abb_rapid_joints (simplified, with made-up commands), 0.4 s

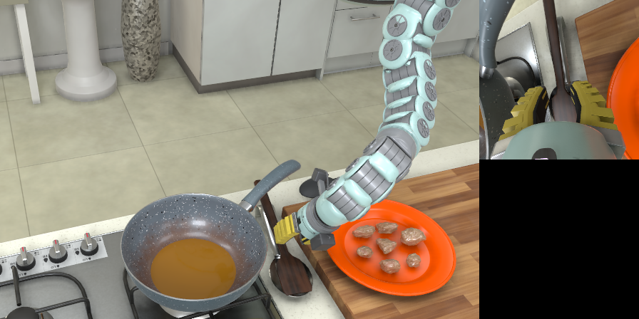R joints 78 9 -24 13 109 32 134, 411 -315 86, -45 -22 -87, 5 96 -27, 35. Torso joints 814. Camera 1102 -753 895, -72 32 -62, 35 93 7
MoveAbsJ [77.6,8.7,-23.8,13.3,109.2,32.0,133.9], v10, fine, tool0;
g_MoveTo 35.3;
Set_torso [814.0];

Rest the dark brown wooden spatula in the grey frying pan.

MoveAbsJ [81.4,9.1,-21.1,10.9,114.2,29.2,137.7], v150, fine, tool0;
g_MoveTo 33.6;
